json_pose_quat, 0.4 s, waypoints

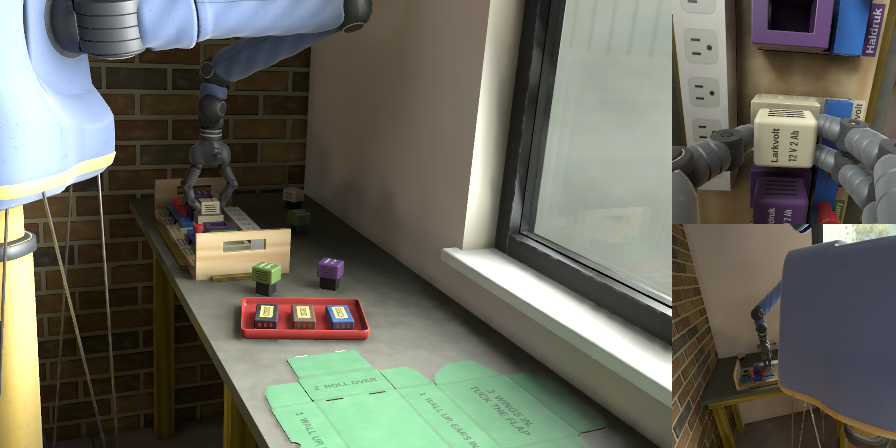R 538 -212 959, -2 1 -100, -67 74 2, 47, tips 0 -35 176, 15 35 177, -15 35 177. Base. Camera -1278 -1197 1518, 91 31 -28, 33 -94 6
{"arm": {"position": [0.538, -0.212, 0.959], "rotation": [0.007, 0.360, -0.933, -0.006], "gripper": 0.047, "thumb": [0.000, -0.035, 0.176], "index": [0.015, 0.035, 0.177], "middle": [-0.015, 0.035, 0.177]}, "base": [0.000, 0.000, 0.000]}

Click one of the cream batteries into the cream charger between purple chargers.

{"arm": {"position": [0.538, -0.212, 0.952], "rotation": [0.009, 0.360, -0.933, -0.007], "gripper": 0.032, "thumb": [0.000, -0.006, 0.166], "index": [0.015, 0.012, 0.171], "middle": [-0.015, 0.012, 0.171]}}
